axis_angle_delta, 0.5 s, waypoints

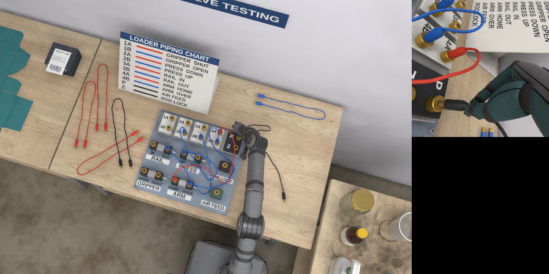R 645 141 99, 26 -15 -95, 50 87 1, 0, tips 15 34 105, 13 46 106, 5 37 54. Base. Camera 30 140 1957, 28 7 -96, 29 -96 2

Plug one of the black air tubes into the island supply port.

position: -0.8 0.2 -0.2; rotation: -0.29 0.92 0.27 0.2; thumb: -0.1 1.1 -0.4; index: 0.2 -1.2 -0.4; middle: 0.0 0.0 0.0
base: 0.0 0.0 0.0
